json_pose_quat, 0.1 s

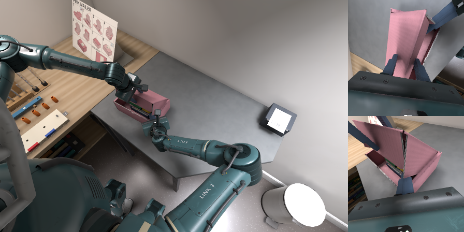R 482 13 901, 63 61 -49, 70 -72 1, 0. L 514 96 973, 32 -3 -95, -94 9 -32, 45. Base. Camera 159 -250 1594, 46 21 -87, 41 -91 0
{"right": {"position": [0.482, 0.013, 0.901], "rotation": [0.187, -0.799, -0.326, -0.470], "gripper": 0.000}, "left": {"position": [0.514, 0.096, 0.973], "rotation": [0.109, -0.663, 0.731, -0.118], "gripper": 0.045}, "base": [0.000, 0.000, 0.000]}

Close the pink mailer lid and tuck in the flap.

{"right": {"position": [0.482, 0.009, 0.894], "rotation": [0.186, -0.803, -0.323, -0.464]}, "left": {"position": [0.517, 0.096, 0.967], "rotation": [0.142, -0.657, 0.724, -0.156], "gripper": 0.044}}
